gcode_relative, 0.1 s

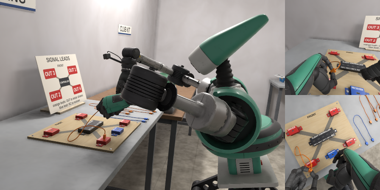R 503 -61 150, -23 68 -70, 37 -60 -71, 12, tips 18 28 106, 18 66 108, 7 44 74, -10 40 66, -21 39 60. L 525 23 115, 35 -50 -79, -87 -49 -8, 3, tips 17 -34 106, 18 -58 107, 6 -45 63, -10 -42 56, -22 -42 51. Base. Camera 122 1085 419, 24 -95 -19, -96 -26 8

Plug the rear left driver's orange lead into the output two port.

T1 G91 G1 X0.0 Y0.0 Z0.0 A0.0 B0.0 C0.0 S12.0
T2 G91 G1 X3.5 Y-9.9 Z1.4 A-0.8 B-1.1 C-0.9 S0.0
